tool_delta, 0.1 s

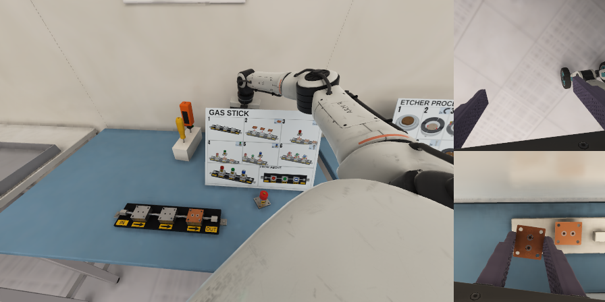R 86 434 671, 3 99 15, 97 0 -22, 41. L -547 160 -220, 0 100 0, 75 0 66, 128. Base. Head -41 41. Camera 1370, 0 66 75, 100 0 0

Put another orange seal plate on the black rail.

R504491462500500502495 L500500500 B500500500 E500500
